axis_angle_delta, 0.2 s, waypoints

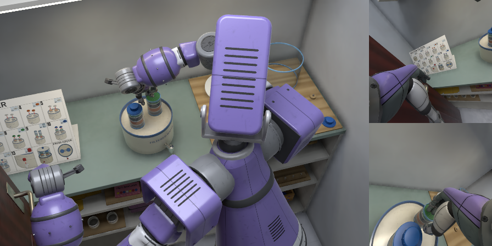R 550 -87 235, 0 -1 -100, 38 -93 1, 31, tips 15 24 124, 23 70 126, 6 70 125, -10 40 66. L 392 376 312, 0 0 -100, -100 0 0, 96, tips 15 12 123, 21 -106 124, 4 -106 125, -13 -107 122. Base. Camera -299 445 1307, 48 -40 -78, -67 -74 -3

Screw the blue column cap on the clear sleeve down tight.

right position: 0.0 0.0 -0.1; rotation: 0.31 0.27 0.91 1.3; gripper: 1.6; thumb: 0.1 0.9 -0.2; index: 0.0 -0.5 -0.1; middle: 0.0 -0.4 -0.1; ring: 0.0 0.0 0.0
left position: 0.0 0.0 0.0; rotation: 0.58 0.80 0.16 0.1
base: 0.0 0.0 0.0
